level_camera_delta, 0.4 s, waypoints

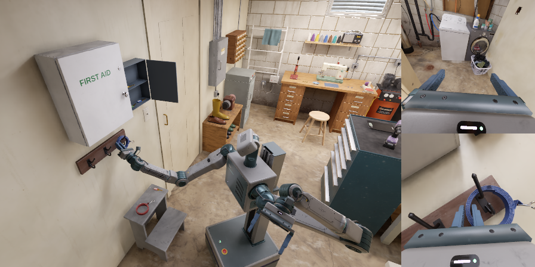R -567 881 1176, -72 -37 59, 40 48 79, 17. L 233 743 421, -60 38 -70, -79 -11 61, 110. Camera 2051, 0 56 83, 100 0 0

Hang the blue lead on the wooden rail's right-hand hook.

R500500500500500500514 L500500500500500500500
